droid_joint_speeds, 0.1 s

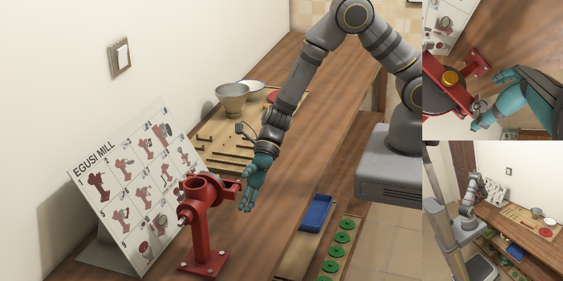R joints -19 34 9 117 92 40 32, 398 348 146, 0 100 0, 7 0 -100, 81, tips 11 -11 103, 18 83 105, 3 84 105. Torso joints 583. Base. Camera -59 1409 909, 39 -79 -47, -91 -41 -8

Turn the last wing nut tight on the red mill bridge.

[0.02, 0.05, -0.04, -0.12, -0.12, 0.04, 0.12, 0.04, 0.006, 0.012, 0.009, 0.000, 0.000, 0.000, 0.000, 0.000, 0.000, 0.000, 0.000, 0.000, 0.00]
